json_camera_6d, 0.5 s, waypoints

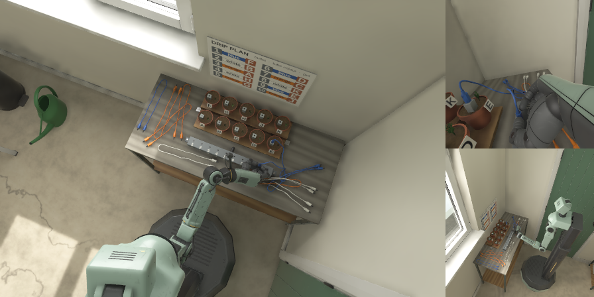R 176 79 1499, 49 -40 78, 80 56 -21, 8, tips 22 36 128, 24 74 130, 7 53 89, -13 48 80. Base. Camera 1519, 0 -24 -97
{"arm": {"position": [0.176, 0.079, 1.499], "rotation": [0.351, -0.724, -0.594, 0.798, 0.563, -0.214], "gripper": 0.008, "thumb": [0.022, 0.036, 0.128], "index": [0.024, 0.074, 0.130], "middle": [0.007, 0.053, 0.089], "ring": [-0.013, 0.048, 0.080]}, "base": [0.000, 0.000, 0.000]}

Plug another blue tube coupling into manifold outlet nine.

{"arm": {"position": [0.177, 0.077, 1.500], "rotation": [0.351, -0.724, -0.594, 0.798, 0.563, -0.214], "gripper": 0.003, "thumb": [0.022, 0.041, 0.128], "index": [0.024, 0.070, 0.130], "middle": [0.007, 0.053, 0.090], "ring": [-0.014, 0.048, 0.080]}, "base": [0.000, 0.000, 0.001]}
